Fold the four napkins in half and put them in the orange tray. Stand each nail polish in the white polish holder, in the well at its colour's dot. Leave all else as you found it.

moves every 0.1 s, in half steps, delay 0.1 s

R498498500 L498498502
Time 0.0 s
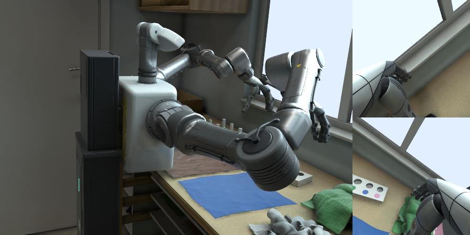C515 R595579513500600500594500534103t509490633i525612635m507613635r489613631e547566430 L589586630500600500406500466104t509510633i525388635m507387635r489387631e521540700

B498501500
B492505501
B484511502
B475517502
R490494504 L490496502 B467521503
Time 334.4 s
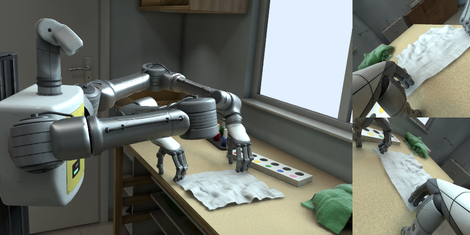C515 R501626546500600500582499442057t513514634i525588635m506587635r488588631e514560483 L560626573500600499466501594058t513486634i525412635m507412635r489412631e478558639

Rm500499500 L498502502
R498494498 L498496502m499503500
R498484498e498478498 L498486502
R500470498m499500500e494452498 L498472500
R498458496m500502500e490436498 L498458498m500498500
R498458494500496500500t500498500i500502500m500504500r500502500e490438494 L496456498502496500500t500502500i500498500m501496500r500498500
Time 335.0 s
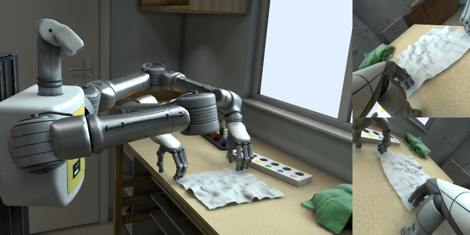C515 R501623546500600500582500442056t513514634i525588635m506586635r488588631e514555483 L560623574500600499466501594056t513486634i525412635m506415635r489412631e478557639

R504466490500492500500e494448486 L496466498500488500500
R514476480500488500500t500497500i500503500m500503500r500503500e498452474 L494476500500480500500t500503500i500497500m500496500r500497500
R524482466500484500500t499496500i500503500m500504500r500503500e504452456 L490482504500474500500t499504500i500496500m500496500r500496500
R532486454500480500500t500497500m500503500e502442442 L484486504500470500500t500503500i500497500r500497500
R536488448500480500500t499495500i500505500m500505500r500505500e500442436 L482488502500468500500t499505500i500495500m500495500r500495500
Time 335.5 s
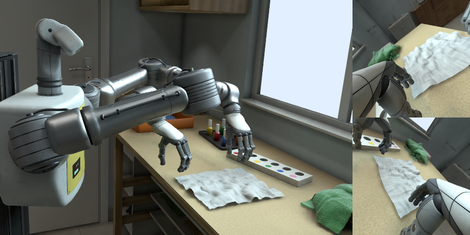C515 R505615541500600500587500451065t512510634i525591635m506592635r488592631e512537474 L558615575500600500452500588065t512490634i525408635m506409635r489408631e473551641

R538488448500480500500t500498500i500502500m500502500r500502500e503462432 L482488502500468500500t500502500i500498500m500497500r500498500
R538488454500480500500t499496500i500504500m500504500r500504500 L482488500502468500500t499504500i500496500m500496500r500496500
R536490458500480500500 L482490496502468500500i500498500
R536490462500482500500 L482490494500470500500
R536490464500482500500 L480490494500470500500
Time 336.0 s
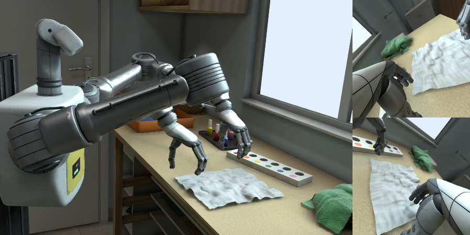C515 R514613531500600500594500466073t511506634i525596635m506596635r488597631e514532460 L555613575500600501431499572074t511494634i525404635m507404635r488403631e467549644

R536490468500480500500 L480490492500468500500
R536492468502480500500 L480492490500468500500
R538494470502480500500 L480494490498468500500
R538496470500482498500 L480496488500468500500
R538496474500482498500 L478496486500470500500e500498500
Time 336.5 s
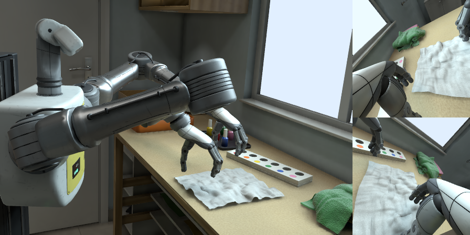C515 R525611522499600500599501485075t511505634i525596635m506597635r488597631e516534440 L550611573500600500412500548075t511495634i525404635m507404635r488403631e463548646

R538496476500480500500 L478496484500470500500e506498496
R538496476502480500500 L480496482500468500500e510500496
R536498476502480500500 L480498478500468500500
R536500478500480500500 L480498478500470500500
R536500482500480500500e496510462 L480500478500470500500
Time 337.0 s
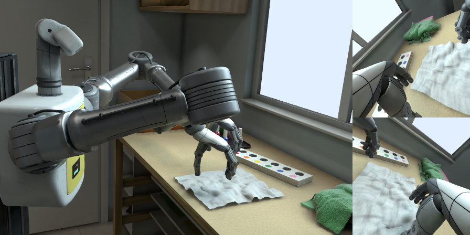C515 R535610516499600500600501502075t511505634i525596635m506597635r488597631e515536427 L545611569500600500402500522075t511495634i525404635m507404635r488403631e465548645

R536502484500482498500e496508464 L480502476500468500500
R536502484502482498500 L482502474500468500500
R534504486502480500500 L484502472500470502500
R534504486502480500500 L482504470502470502500
R536504488500482500500 L482504466502470500500
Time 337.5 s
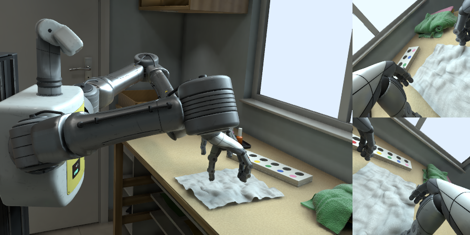C515 R544612512499600500598501520075t511505634i525596635m506597635r488597631e514539419 L540612563499600499400499494075t511495634i525404635m507404635r488403631e474549640

R538504488500482500500 L482504462500470500500
R538504490502480500500 L484504460500468500500
R534506492502480498500 L484506464500468502500
R526506492502480498500 L488508470502470502500
R516514494500484500500 L492514480502476502500
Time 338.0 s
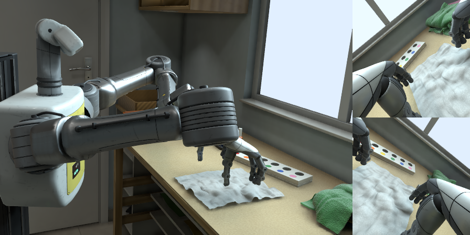C515 R554613510499600500593501537075t511505634i525596635m506597635r488597631e513543414 L536613555499600499406499466075t511495634i525404635m507404635r488403631e487550630

R504526498e504516498 L496526490500486500500e526510480
R498536500e508522504 L498536496
R498540502e510530504 L496542500
R498538500e508530500 L496538500
R498530498 L498530498
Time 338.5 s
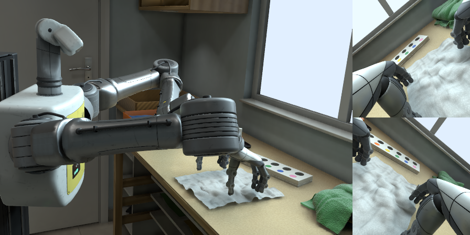C515 R555621510499600500591501542075t511505634i525596635m506597635r488597631e515548414 L536622553499600499409499458075t511495634i525404635m507404635r488403631e491555628

R496520498 L498520498
hold
hold
hold
hold
hold
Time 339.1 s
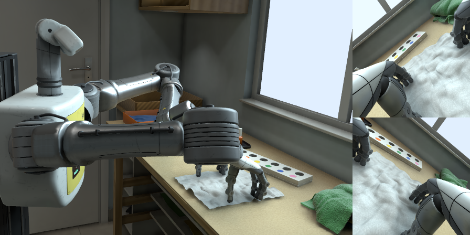C515 R555625510499600500591501541075t511505634i525596635m506597635r488597631e515551414 L536625553499600499409499458075t511495634i525404635m507404635r488403631e491557628

R500498496 L500498498
hold
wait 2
R498500498 L500498496
R498500494 L502498494500502500500 B500500502
R500498486500502500500 L504498488 B500500505
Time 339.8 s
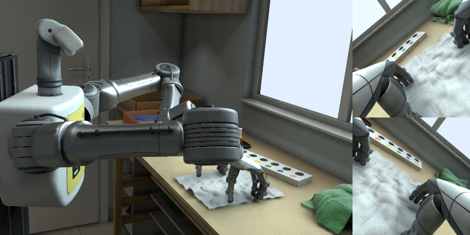C515 R555625509499600500591501542075t511505634i525596635m506597635r488597631e515551413 L536625552499600499409499458075t511495634i525404635m507404635r488403631e492557627

R500498482500504500500 L504498484500502500500 B499500508
R502498476500504500500 L506498480500504500500 B499500510
R502498472500506500500 L508498476500506500500 B499500513
R502498468500506500500 L510498472500506500500 B499500515
R502500464500506500500 L514498468500506500500 B498499517
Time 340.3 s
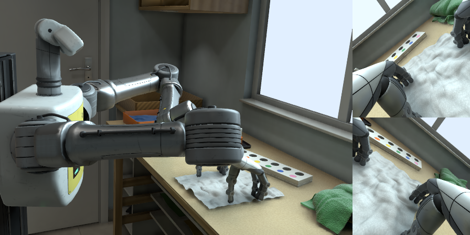C515 R556625509499600500591501541075t511505634i525596635m506597635r488597631e517551413 L536625552499600499409499458075t511495634i525404635m507403635r488403631e490558627

R502498458500508500500 L516498464500508500500 B498499519
R502498454500508500500e488498472 L516498460500510500500 B498500521
R504498452500508500500e486494468 L516498458500510500500 B498500522
R504498452500508500500 L518498458500508500500 B498500523
R504498450500510500500 L518498454500508498500 B498499524
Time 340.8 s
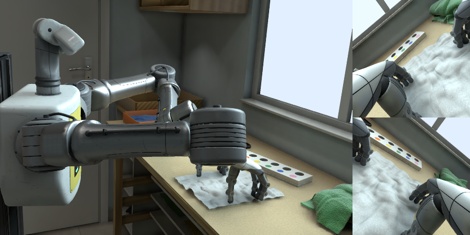C515 R555625509499600500591501542075t511505634i525596635m506597635r488597631e518550412 L536625552498600499409498459075t511495634i525404635m507403635r488403631e487558626

R506498448500510500500 L518498454500510498500e528502466 B498500524
R504498448500510500500 L518500454500510500500e528502468 B498500524
R504498448498510500500 L518498454500510500500e528502468 B498500525
R504498450498510500500 L518498456498510500500e526504468 B498499525
R504500450500510500500 L518498458498510498500 B498499524
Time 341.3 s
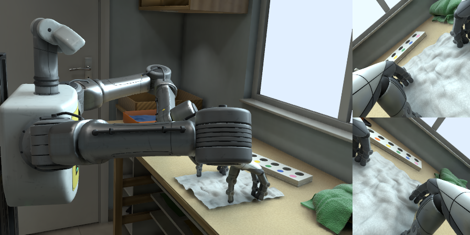C515 R556625509499600500591501542075t511505634i525596635m506597635r488597631e521550412 L536625552498600500409498458075t511495634i525404635m507403635r488403631e482559624

R504498452500510500500 L518498458500508498500 B498500522
R502498456500508500500 L516498460500508500500 B498500521
R502498460500508500500 L514498464500508500500 B498500520
R504498462500508500500 L514498468500508498500 B498499519
R502498466498506500500e488492478 L512498470500506498500 B498500517
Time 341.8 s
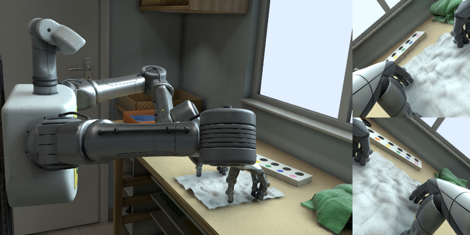C515 R555625509499600500591501541075t511505634i525596635m506597635r488597631e523550412 L536625552498600500409498458075t511495634i525404635m507403635r488403631e478560623

R502498472498504500500 L510498476500506500500 B499500514
R500498478500504500500 L508498480 B499500511
R502498482500504500500 L506498486498504500500 B499500509
R500500486 L504500488 B499500507
R498498492 L500498492 B500500504
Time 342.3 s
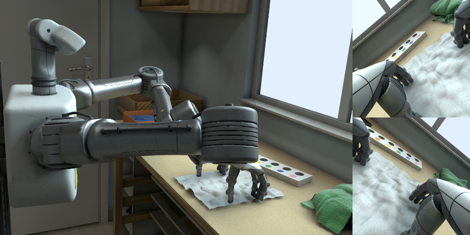C515 R555625509499600500591501542075t511505634i525596635m506597635r488597631e524549413 L536625553498600499409498458075t511495634i525404635m507403635r488403631e475561623

hold
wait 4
R498500500 L498500500
L498502500
R498502500 L498504500
hold
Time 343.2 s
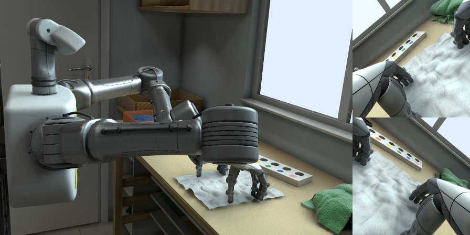C515 R555625509499600500591501542075t511505634i525596635m506597635r488597631e524549412 L536625552499600499409499458075t511495634i525404635m506403635r488403631e475561622

hold
L498504500
hold
Rm500499500
R498502500
Lm500499501
Rm500499501
Rt500502500i500497500m500497501r500497500 Li500503500m500502501r500503500
R496500500t501505500i500494500m500495500r500495500 L494502500t500497499i500506500m500505500r500505500
R492502498m500495500r500495500 L492504500r500505500
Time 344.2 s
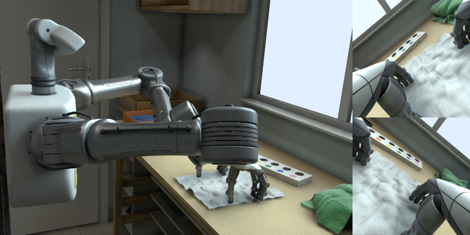C515 R555625509500600500591500542072t511507634i525594635m507596635r488595631e524550412 L536626552499600499409499458073t511494634i525406635m506404635r489405631e475561622

R490502498t501504500i500494500m500495500r500495500 L490504498t501497500i500506500r500505500
R490500496t501504500i500495500m500495500r500495500 L490502498t501495500i500505500m500505500r500505500
R490500496t501504500i500495500r500495500 L490502496t501494500i500505500r500505500
R492500498t501504500i500495500m500495500r500495500 L490502498i500505500m500505501r500505500
R492500498t501504500i500495500m500495500r500495500 L490502498t501495500i500505500m500505500r500505500
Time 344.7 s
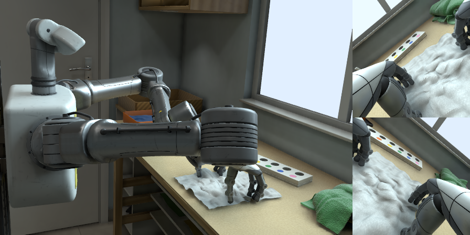C515 R554626509499600500591501542059t512513634i525586635m507591635r488587631e523550411 L535626552499600499409499458061t512487634i525412635m506408635r489413631e475561622

R492500498t501504500i500495500r500495500 L490504498t501496500i500505500r500505500
R492502498t501504500i500495500m500495500r500495500 L490504498t501496500i500505500m500505500r500505500
R492500498t501504500i500495500m500495500r500495500 L490502498t501496500m500504500r500505500
R490500498t501504500i500495500r500495500 L490502498m500504500r500505500
R490500498t501504500i500495500m500496500r500495500 L490504496t501496500i500505500m500504500r500505500
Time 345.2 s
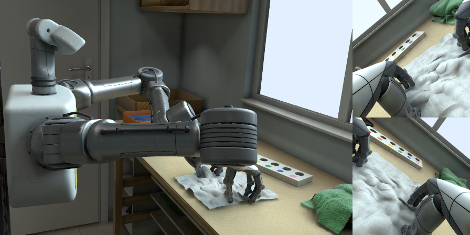C515 R552626508499600500591501542047t513519634i525580635m507585635r489579631e523550411 L533626551499600499409499458050t513481634i525417635m506413635r489421631e475561622

R492502498t501504500i500495500m500496500r500495500 L490504496m500504500r500505500
R492502498t501504500i500495500m500496500r500495500 L490502498t500497500i500505500m500504500r500505500
R492500496i500495500m500496500r500495500 L490502498t500497501i500505500m500504501r500505500
R492502496t501503501i500494500m500496501r500495500 L490504498i500505500m500504501r500505500
R492502496t501503501i500494500m500496501r500495500 L490504496t501496500i500506500m500505500r500505500
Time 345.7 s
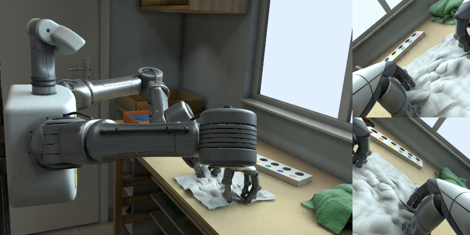C515 R551625507499600500591500542037t514524634i525576636m507579635r489571631e522550410 L532626550500600499409499458041t514477634i525420636m506418636r489428631e475561622

R490502498t501504500i500493499m500495500r500495500 L490504498t501495500i500506500r500505500
R490502498t501506500i500493500m500494500r500495500 L490502498t501495500i500506500m500505500r500505500
R492502498t501506500i500494500r500495500 L490504498t501496500i500502499m500505500r500505500
R492502496i500495500m500495500r500495500 L490504498t501496500m500505500r500505500
R490502496t501505500i500492499m500494500r500495500 L490502498t501495500m500505500r500505500
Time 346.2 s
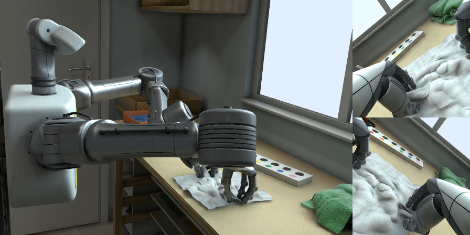C515 R549625507499600500591500542023t515531635i525569636m507572636r489564631e522550409 L530626550499600499409499458030t515471634i525423635m506425635r489436631e475561622

R490502496t501505500i499492499m500494500r500495500 L490502496m500505500r500505500
R492502498t501505500i499493500m500495500r500495500 L490502496t501496500i500499500m500505500r500505500
R492502498t501505500i500494500m500495500r500495500 L490502498t501496500m500505500r500505500
R492500498t501505500i500494500m500495500r500495500 L492502498t501496500m500505500r500505500
R490502496t501505500i500492499m500494500r500495500 L492502498t501496500m500505500r500505500
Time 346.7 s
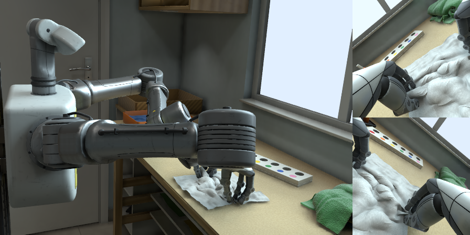C515 R548625506499600500591501542008t516538635i525560636m507565636r489556632e522550409 L529626549499600499409499458021t516464634i525423635m506431635r489444632e475561622

R490502496t501506500i500492499m500494500r500495500 L490502498t501496500i500499500m500505500r500505500
Rt501506499i500493498m500494499 L490502498t501496500m500505500
R492502498t501507499m500493499 L492502498t501496500m500505500
Rt501503499i499497499m500493499 Lt501496500m500505500
Rt501504499m500498499 Lt501496500m500505500
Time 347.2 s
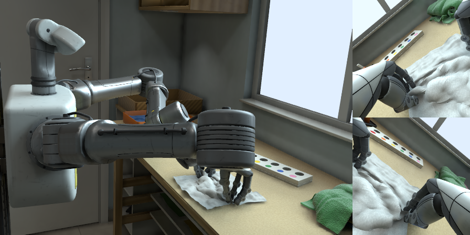C515 R547625505499600500591501542001t517540635i527556636m507560636r489551632e521550408 L528626548499600499409499458013t517459634i525423635m506436635r489449632e476562622

R498502500t502512496i497493497m499496497 Lt501496500m500505500
Rt502520493i496489496m499494497 Lt501496500m500505500
R498500500t503525491i496486495m499493497 Lt501496500m500500499
Rt503524491m500493497 Lt501496500
Rt503523491 Lm500501500r500495500
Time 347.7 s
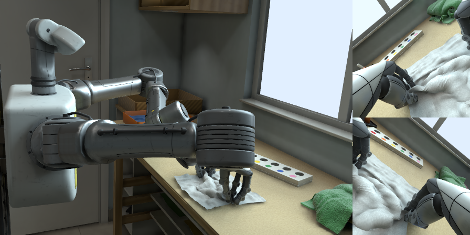C515 R547625506499600500591501542000t517541635i525556636m506558636r489551632e521550408 L527626548499600499409499458006t518453635i525422635m506439635r489449632e476562622

Rt503524491 Lt501493497i499504500m500504499r500488500
Rt503524491 Lt501486494i499508499m500507498
Rt503524491 Lt502481491i499511498m500508497r500493500
Rt503524491 L496502500t501483492
Rt503524491 L496502500t501485493
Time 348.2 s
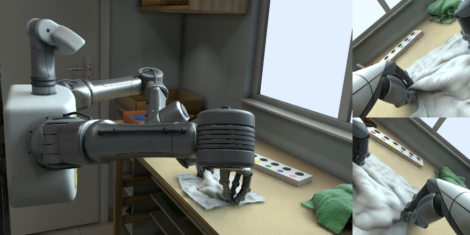C515 R547625505499600500591501542000t517541635i525555636m507558636r489551632e521550408 L527626548499600499409499458000t519448632i524430634m507440635r489437631e476562622

Rt503524491 Lt501486494
Rt503524491 Lt501486494
Rt503524491 L496500500t501486494
R498496500t503524491 L496494500t501486494m499508497
R498488500t503524491 L498486500t501486494
R498480500t503524491 L498476500502500498500t501486494
R498470500500500498500t503524491 L498468502t501487494r500501500
R496464500t503523491 L496464502t501487494
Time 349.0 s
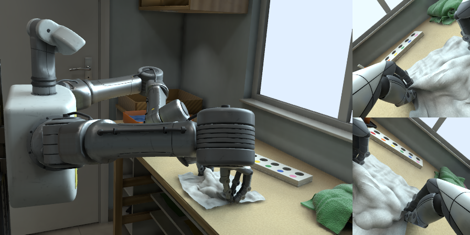C515 R547623505499600500591501542000t517542635i525555636m507555634r489551632e521548407 L527623548499600500409499458000t519446632i524430634m506439636r489437631e475559622

R496462500t503523491i496486494 L498460500t501487494
R498462502t503523491 L498460500t501487494
R498462502t503523491 L498460500t501487494
R498462502t502522491 L498460502t501487494
R498462500t502522491i498484494 L498460502t501487494e494472498
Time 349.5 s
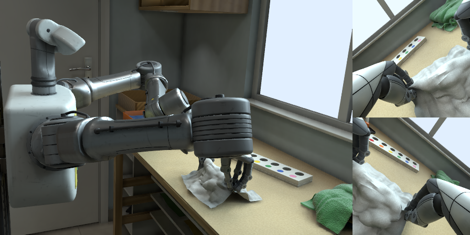C515 R546613505499600500591501542000t517544635i524557637m506553633r489551631e518543406 L527613548499600500409499458000t519446632i524430634m506439636r489438631e474553622

R498462500t502522491 L498460500t501487494e494474500
R498460500t502521492 L498460500t501487494e494474500
R498460500t502520492 L498462500t501488494e494476500
R498460502t502520492 L498460500t501488494m500509496
R498460502t502520492 L496460500t501488494
